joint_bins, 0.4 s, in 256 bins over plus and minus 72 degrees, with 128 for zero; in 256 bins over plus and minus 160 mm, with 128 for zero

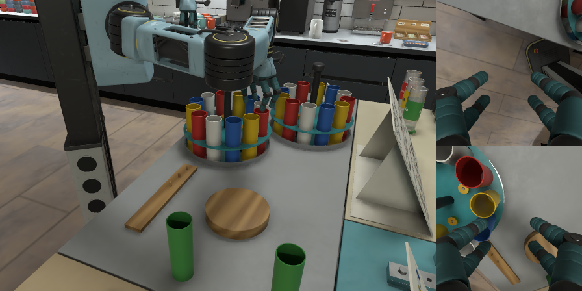R joints 83 58 -81 121 -92 93 -50, 409 -197 232, 1 1 -100, 37 -93 -1, 54, tips 18 -35 131, 19 35 131, -19 35 130, -19 -35 131. L joints 92 98 -69 131 -75 107 -76, 311 368 331, 0 0 -100, -35 -93 0, 55, tips 19 36 131, 19 -35 131, -19 -35 131, -19 35 131. Torso joints 757. Base. Camera 65 -1029 593, 22 84 -50, 97 -26 0

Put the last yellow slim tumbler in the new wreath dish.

133 151 137 124 137 138 102 126 128 128 128 128 128 128 128 128 128 128 128 128 128 128 128 128 128 128 128 124 128 128 128 128 128 128 128 128 128 128 128 128 128 128 128 128
